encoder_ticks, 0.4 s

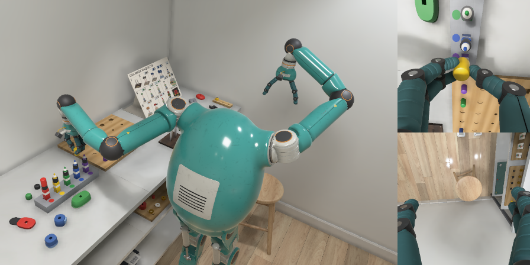R joints 115 51 -51 99 119 -115 -6, 361 -89 1233, 0 0 -100, 0 100 0, 126, tips 0 -75 146, 12 74 147, -12 74 147. L joints -66 20 87 97 -98 108 16, -265 594 969, 2 -5 -100, -2 100 -5, 12, tips 0 14 145, 12 -14 146, -12 -15 146. Torso joints 474. Base. Camera -1047 -434 1896, 74 39 -55, 52 -85 9
3361,2632,1462,3174,3400,735,1984,126,0,-75,146,12,74,147,-12,74,147,1295,2273,3034,3154,934,3279,2229,12,0,14,145,12,-14,146,-12,-15,146,474,0,0,2048

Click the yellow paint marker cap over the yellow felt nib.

3361,2632,1462,3173,3400,734,1983,126,0,-75,146,12,74,147,-12,74,147,1295,2278,3084,2944,858,3294,2006,0,0,-10,133,12,4,138,-12,6,136,474,0,0,2048
